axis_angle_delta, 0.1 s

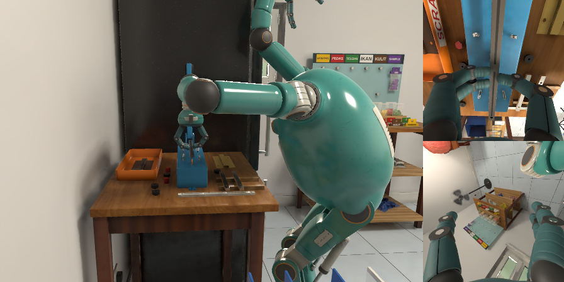R 119 -243 624, -49 -50 -71, 70 26 -66, 126, tips 0 -75 146, 12 74 147, -12 74 147. L 429 251 97, 0 0 -100, -88 -48 0, 9, tips 0 14 129, 12 -12 130, -12 -12 130. Base. Camera -94 1276 381, 39 -90 -21, -92 -40 1

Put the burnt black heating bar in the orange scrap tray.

right position: 0.0 0.0 0.0
left position: 0.8 0.4 0.9; gripper: 0.0; thumb: 0.0 -0.8 -0.4; index: 0.0 0.8 -0.3; middle: 0.0 0.8 -0.4
base: 0.0 0.0 0.0
